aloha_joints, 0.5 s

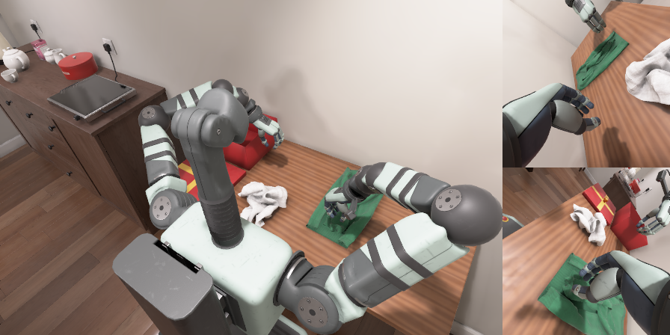R joints 153 35 34 129 19 -26 -75, 371 -109 99, -2 -14 -99, 17 97 -14, 18, tips 13 24 104, 17 55 105, 4 55 106, -10 55 102. L joints 126 53 69 97 57 -35 -109, 500 206 150, 9 2 -100, -26 97 0, 18, tips 13 -24 105, 18 -54 106, 3 -55 106, -11 -54 102. Torso joints 582. Base. Camera -204 -329 863, 54 50 -67, 59 -80 -11
[2.207, 0.933, 1.204, 1.693, 0.989, -0.607, -1.896, 0.22, 0.013, -0.024, 0.105, 0.018, -0.054, 0.106, 0.003, -0.055, 0.106, -0.011, -0.054, 0.102, 2.663, 0.608, 0.594, 2.258, 0.338, -0.446, -1.303, 0.23, 0.013, 0.024, 0.104, 0.017, 0.055, 0.105, 0.004, 0.055, 0.106, -0.010, 0.055, 0.102, 0.582, 0.000, 0.000, 0.000]

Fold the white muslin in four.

[2.207, 0.933, 1.204, 1.693, 0.989, -0.607, -1.896, 0.22, 0.013, -0.024, 0.105, 0.018, -0.054, 0.106, 0.003, -0.054, 0.106, -0.011, -0.055, 0.102, 2.700, 0.654, 0.622, 2.215, 0.320, -0.450, -1.172, 0.23, 0.013, 0.024, 0.104, 0.017, 0.055, 0.105, 0.004, 0.055, 0.106, -0.011, 0.055, 0.102, 0.582, 0.000, 0.000, 0.000]
